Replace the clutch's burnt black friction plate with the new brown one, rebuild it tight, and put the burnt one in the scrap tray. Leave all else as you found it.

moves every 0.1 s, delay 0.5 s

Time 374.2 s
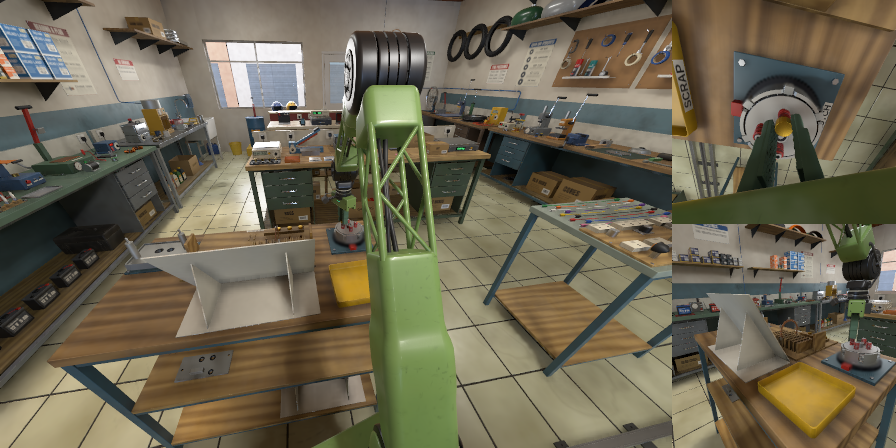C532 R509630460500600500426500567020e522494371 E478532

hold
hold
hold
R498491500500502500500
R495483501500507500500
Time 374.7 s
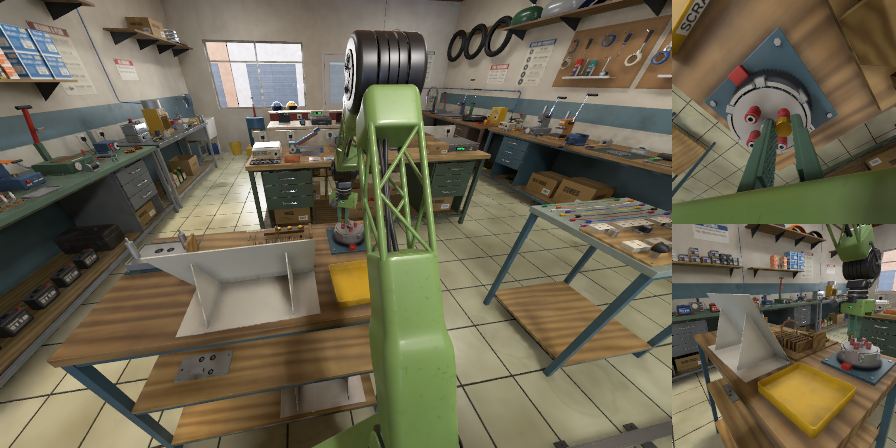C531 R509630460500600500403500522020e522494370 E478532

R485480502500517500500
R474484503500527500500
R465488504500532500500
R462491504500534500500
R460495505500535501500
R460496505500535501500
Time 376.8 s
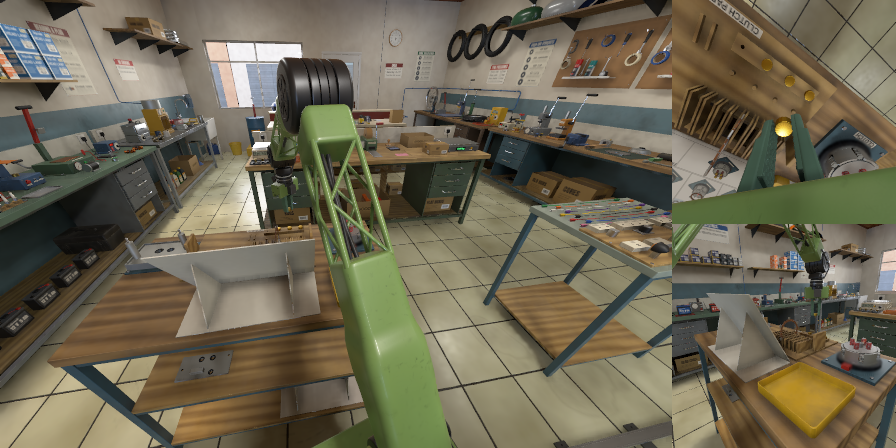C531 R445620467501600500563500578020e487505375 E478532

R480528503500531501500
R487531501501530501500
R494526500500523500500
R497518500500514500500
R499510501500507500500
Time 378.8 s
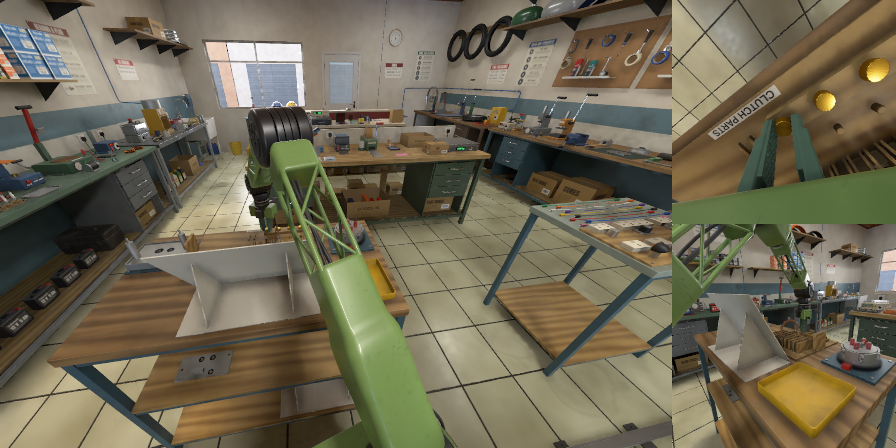C531 R420649470500600499598500480020e469523386 E478532

R500500500
hold
R500499500
R500490500500499500500
R501479500500497500500
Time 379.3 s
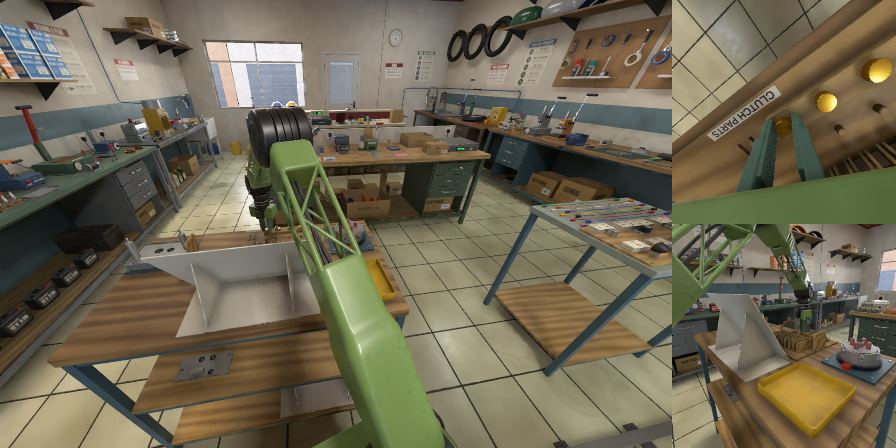C531 R420649470500600500598500481028e469523386 E478532

R505471499500491500500
R510469499500486500500
R516469499500483500500
R523471498500482500500
R530477498500482500500
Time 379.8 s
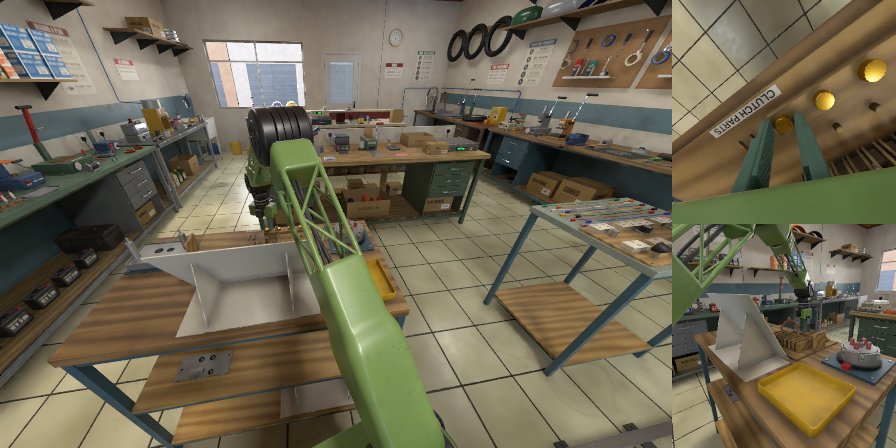C531 R420644470500600500598500483027e470521385 E478532

R535480498500481500500
R542484497500478500500
R548486496500476500500
R551489496500475500500
R552493496500475499500
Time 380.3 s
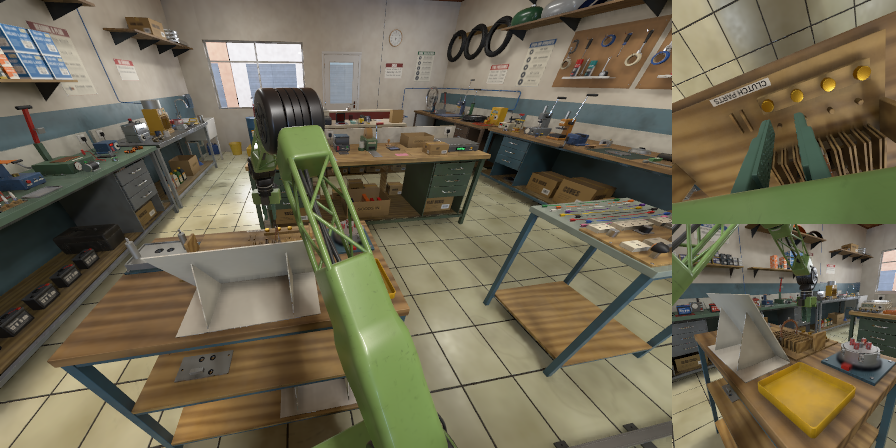C531 R430629469500600500599500513027e479512379 E478532

R553496496500475499500
R554497495499475499500
R554498496499475500500
R553500496500475500500
R553501496500474500500
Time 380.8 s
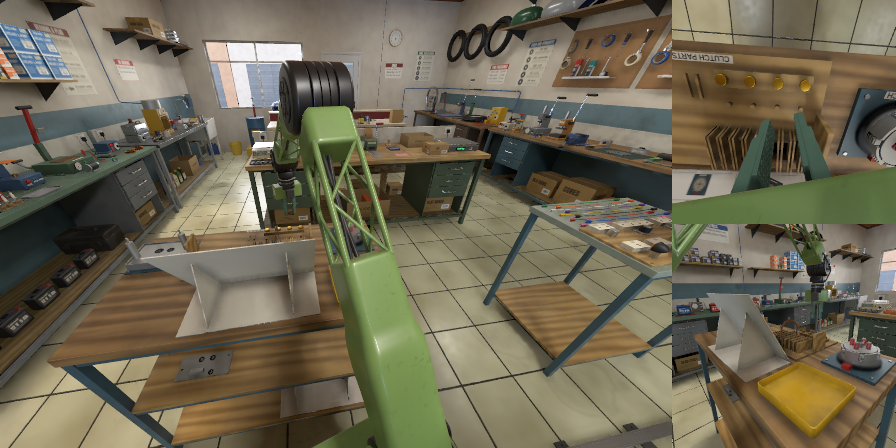C532 R456622467500600500584500555027e495502374 E478532

R553501495500474499500
R554502496500475499500
R553504496500475499500
R552505496500475500500
R549507496500476500500
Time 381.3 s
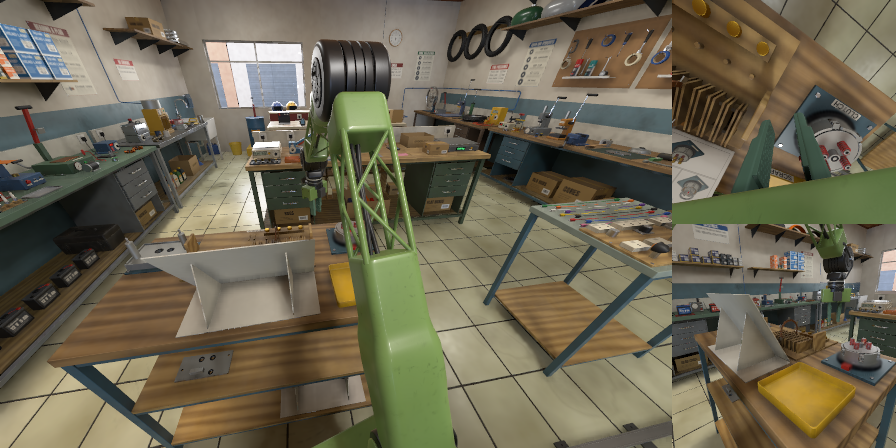C531 R485622465500600500549500587027e510496371 E478532

R542510497500479500500
R533513497500483499500
R520513498500488499500
R510512499500493500500
R503507500500497500500
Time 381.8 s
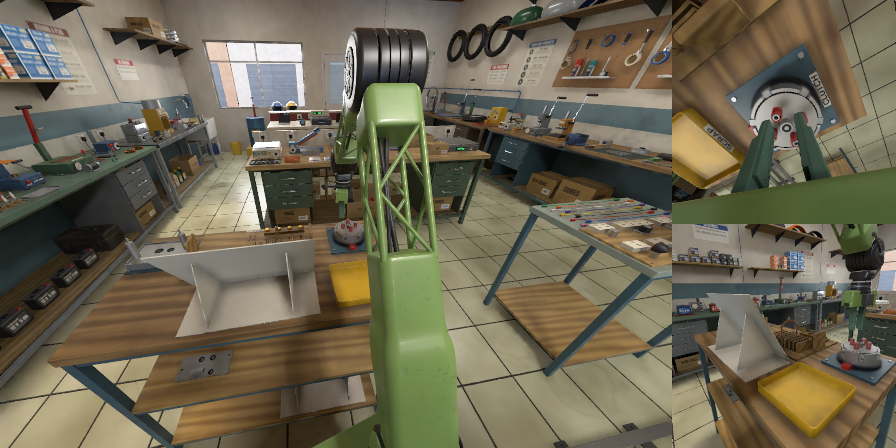C531 R513624463500600500504500600027e525493370 E478532

hold
hold
hold
R500507501
R499513501
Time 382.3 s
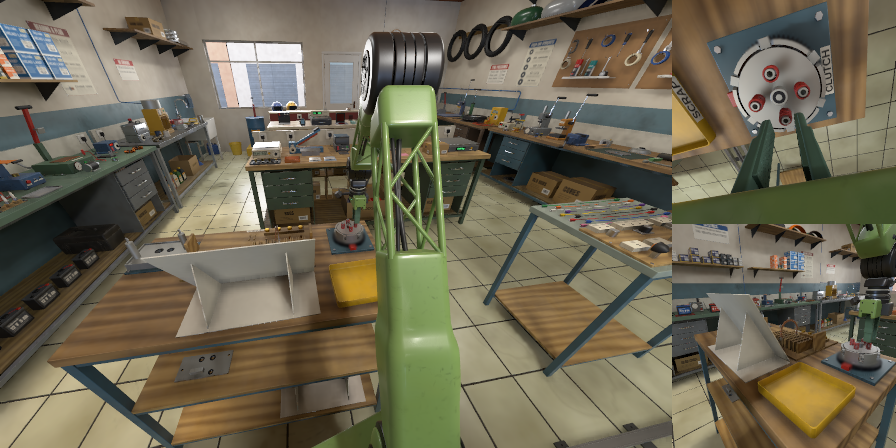C532 R523630462500600500484500599027e530494372 E478532

R499514501
R500510500
hold
R500502500
hold
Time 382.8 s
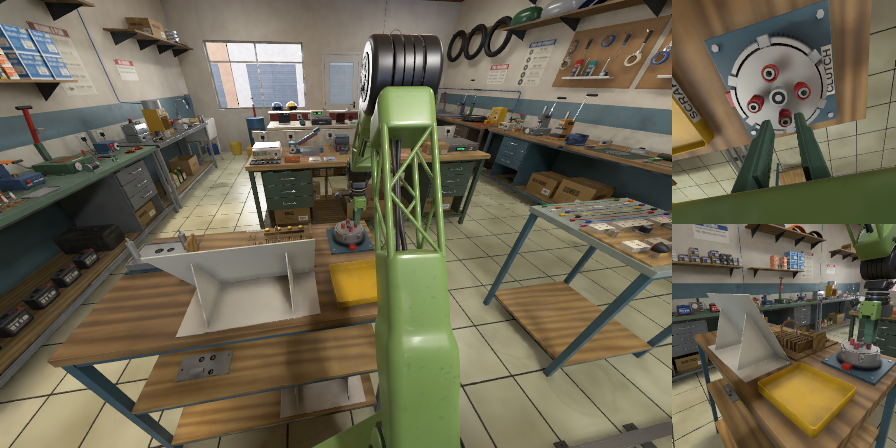C532 R523633462500600500484500599027e529495373 E478532

hold
R500500500500500500483
hold
hold
hold
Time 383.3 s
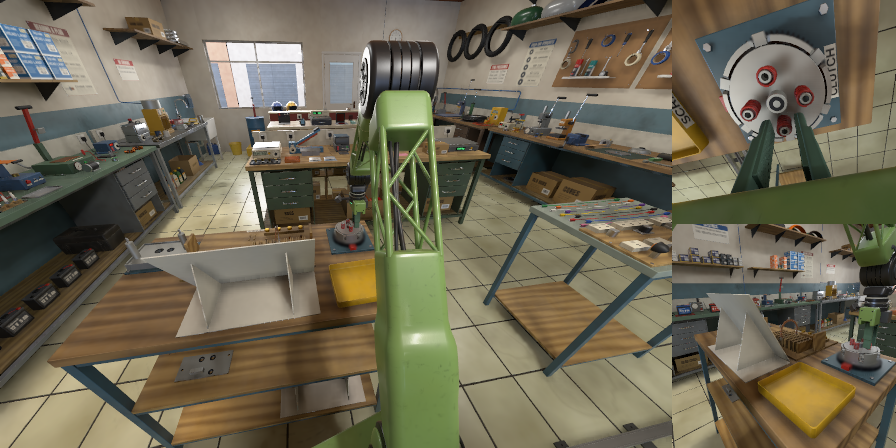C532 R523635462500600500484500599027e529497375 E478532

R500498500
R500489500
R499479500500499500504
R494476500500495500500
R486478500500490500500
R470483499500483500500
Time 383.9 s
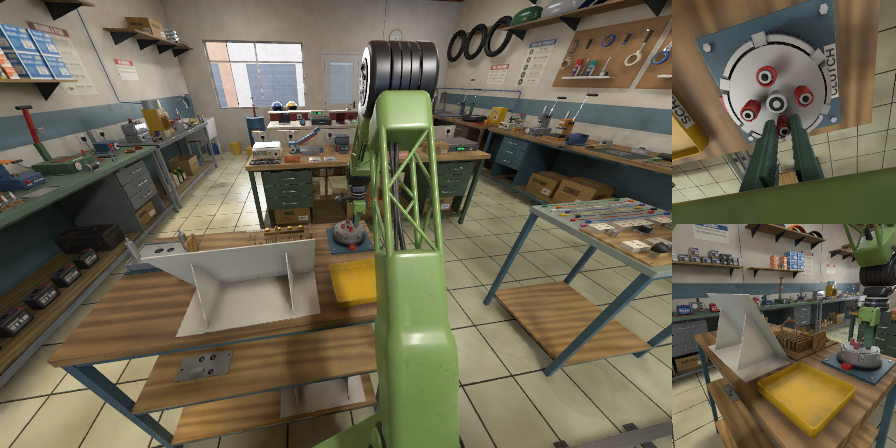C531 R523635462500600500484500599017e529496375 E478532

R457489499500477500500
R448495500500474500500
R445498499500472500500
R444499499500471500500
R444501499500471500500
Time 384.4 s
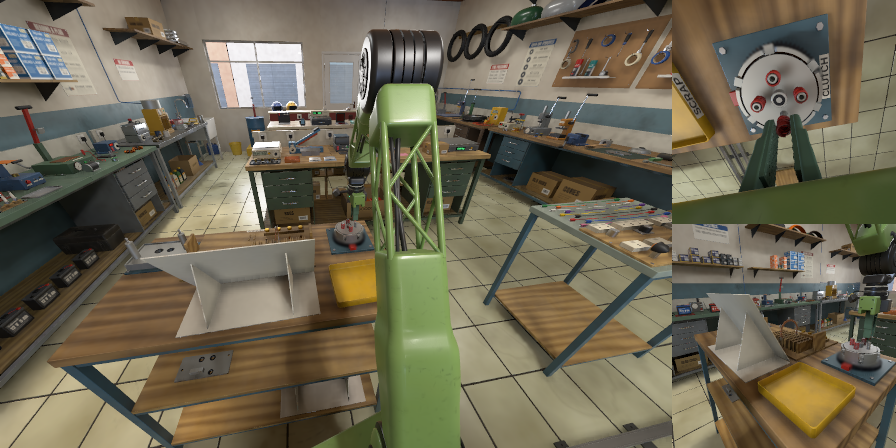C532 R519625462500600500473500596017e526493369 E478532

R445501499500472501500
R445503499500472501500
R448507499500473500500
R452510499500475500500
R459513500500478501500
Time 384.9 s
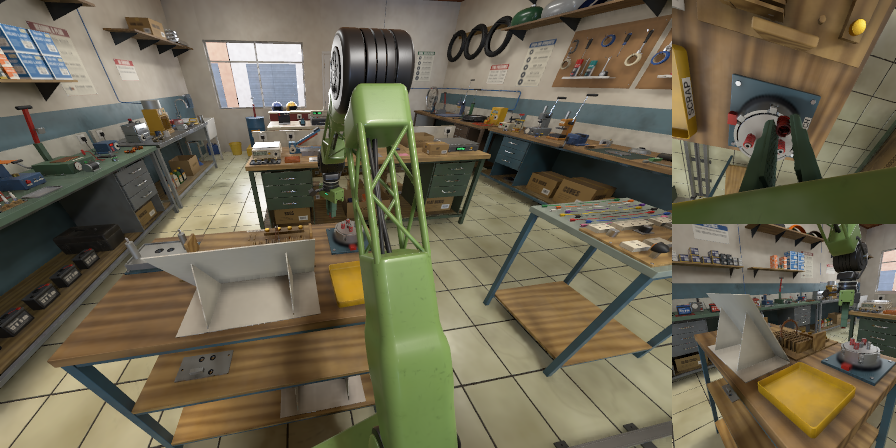C532 R490623462501600500429500571017e511494369 E478532

R464516500500479501500
R469521499500480500500
R475524499500482500500
R483528500500483501500
R489529501500484501500
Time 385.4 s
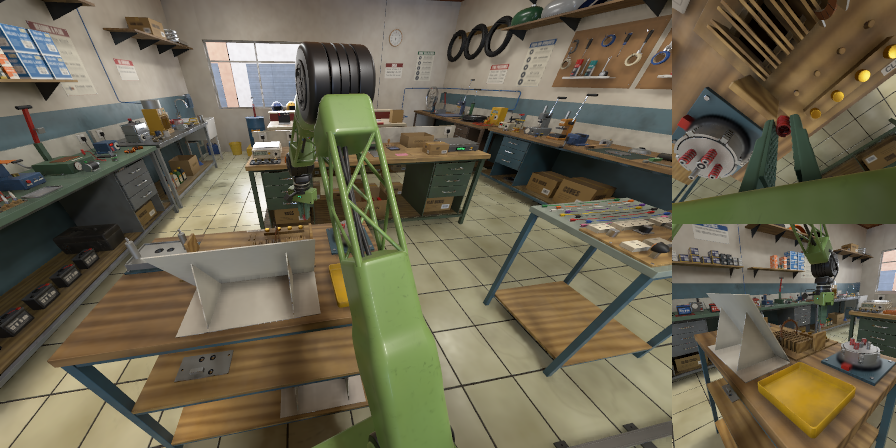C531 R462626461500600500404500528017e497500372 E478532

R494523500500488500500
R498517500500493500500
R500508499
hold
hold
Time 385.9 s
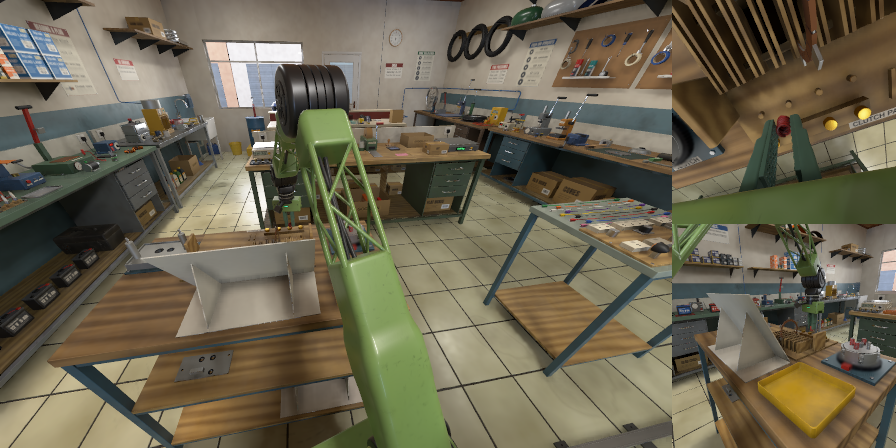C532 R449639461500600500400500493017e488507378 E478532

hold
R500505500
R501509500
R500511500
R500509500
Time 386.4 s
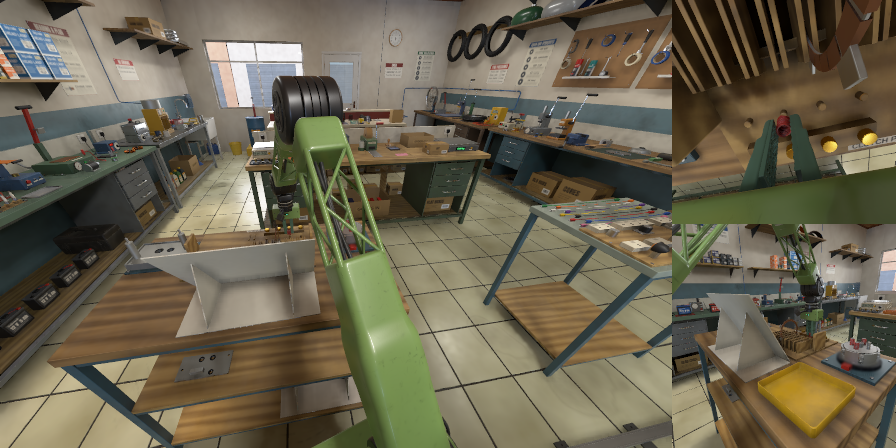C531 R448645461500600500401500484017e486509379 E478532

R500508500
R500506500
R500503500
hold
hold
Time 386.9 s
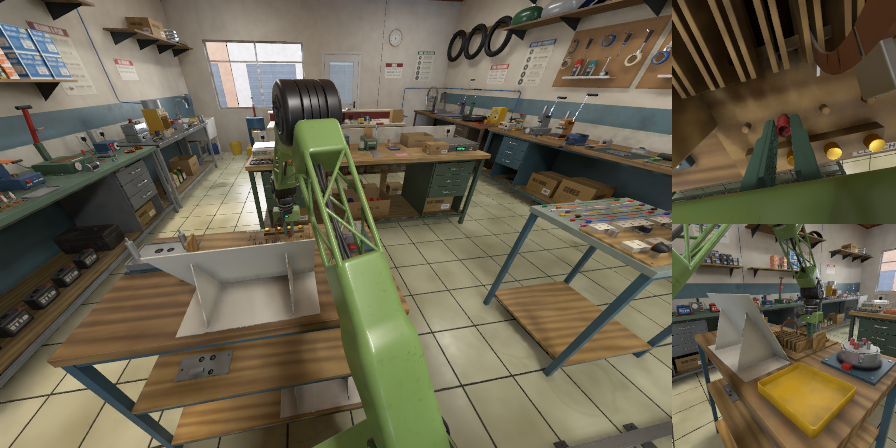C531 R448649461500600500401500484017e486511381 E478532

R500501500501500500510
hold
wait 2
R500493499500501500500
R500483500500503500500
R502472500500508500500
